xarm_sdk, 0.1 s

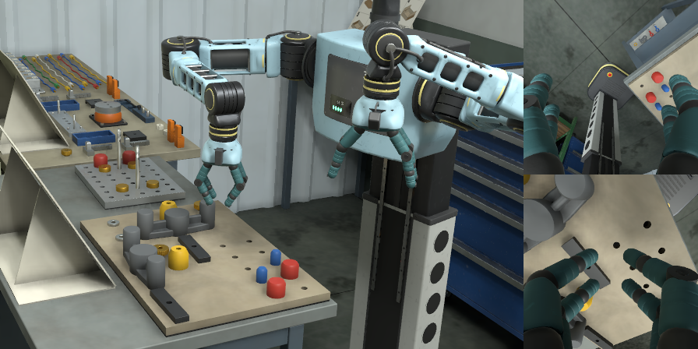R 388 -130 132, 0 -1 -100, -65 76 -1, 24, tips 19 -20 131, 19 20 131, -19 20 131, -19 -21 131. L 433 317 334, 0 0 -100, 57 -82 0, 112, tips 19 66 131, 19 -66 131, -19 -66 131, -19 66 131. Base. Camera 1522 1199 831, -64 -68 -35, -74 67 5
right.set_servo_cartesian([388.4, -129.7, 132.2, -179.6, -0.6, -139.4])
right.set_gripper_position(183)
right.move_thumb(18.6, -20.0, 131.1)
right.move_index(18.6, 20.2, 130.8)
right.move_middle(-18.6, 19.8, 130.7)
right.move_ring(-18.6, -20.8, 131.1)
left.set_servo_cartesian([433.5, 317.0, 334.1, -180.0, 0.0, 34.5])
left.set_gripper_position(850)
left.move_thumb(18.6, 66.1, 131.0)
left.move_index(18.6, -66.1, 131.0)
left.move_middle(-18.6, -66.1, 131.0)
left.move_ring(-18.6, 66.1, 131.0)
base.move(0.0, 0.0, 0.0)

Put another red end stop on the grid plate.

right.set_servo_cartesian([383.3, -51.0, 124.8, -179.6, 0.1, -130.9])
right.move_thumb(18.4, -19.6, 130.9)
right.move_index(18.6, 19.7, 130.7)
right.move_middle(-18.6, 20.0, 130.6)
right.move_ring(-18.6, -20.9, 131.0)
left.set_servo_cartesian([433.4, 317.5, 334.0, -180.0, 0.0, 34.5])
base.move(-0.1, 0.1, 0.0)
